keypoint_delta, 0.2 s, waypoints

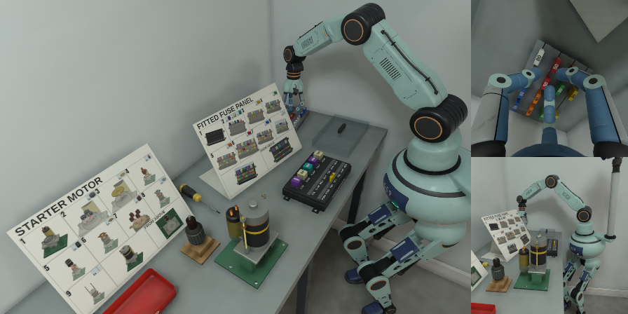R 195 685 1227, -6 99 -13, -86 1 52, 25, tips 0 -22 147, 17 10 147, -17 10 147. Base. Camera 774, -6 60 79, 100 10 0

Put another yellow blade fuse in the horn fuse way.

R450502522501501499492500503i500500500m500500500 B500500500
